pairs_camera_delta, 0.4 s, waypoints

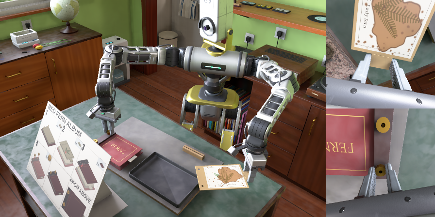R -240 98 1309, -1 83 55, -92 -22 32, 20. L 309 237 1071, -1 83 56, -6 -56 83, 39. Base. Camera 1718, 1 -83 -56

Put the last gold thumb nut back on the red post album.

R: position x=+0 y=+0 z=+1 rotation rx=-0.2 ry=+45.6 rz=+30.3 grip=-5 | L: position x=+0 y=+0 z=+0 rotation rx=-0.1 ry=-0.1 rz=+0.1 grip=-8 | base forward=+0 left=+0 turn_left=+0.0
